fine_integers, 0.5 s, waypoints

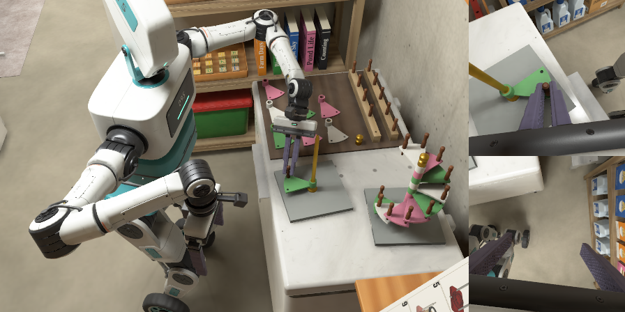R 338 -380 254, 0 0 -100, 0 -100 0, 128. L 454 32 69, 0 -62 -79, -100 1 0, 11. Base. Camera 603 -910 1248, -21 62 -76, 96 26 -6
33788,-37965,25426,-31415,13,-6,12800,45413,3173,6908,18304,-18477,6312,1133,0,0,0

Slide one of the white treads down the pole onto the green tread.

33807,-37965,25422,-31417,14,1,12800,45412,3276,7199,18329,-18482,6269,2433,0,1,3
